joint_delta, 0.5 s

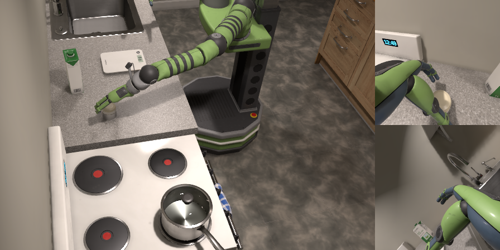R joints 0 43 10 142 -19 -92 55, 562 -3 1104, 48 88 2, 85 -47 22, 118, tips 15 -28 141, 23 110 144, 6 110 144. L joints 54 71 76 37 117 -46 -167, 818 656 989, 31 -44 -84, -85 -53 -3, 105, tips 16 22 143, 24 -97 143, 6 -98 143. Torso joints 511. Camera 905 1990 2214, -23 -66 -71, -96 26 7

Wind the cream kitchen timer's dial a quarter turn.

R500501500500500499500500 L615398510708498515618496t499495499i499499500m500499500
